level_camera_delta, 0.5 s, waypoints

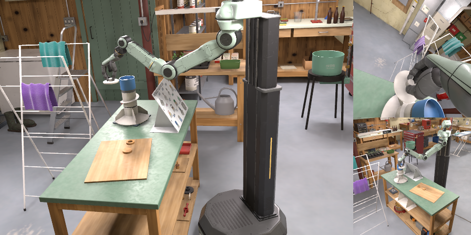R -467 627 2192, 0 100 0, -92 0 38, 15, tips 20 40 148, 31 75 150, 9 74 150, -13 51 68. Base. Camera 982, -3 39 92, 100 7 0

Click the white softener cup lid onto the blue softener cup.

R554423592500518500485t504535485i497482494m499484493r500500500 B500500500
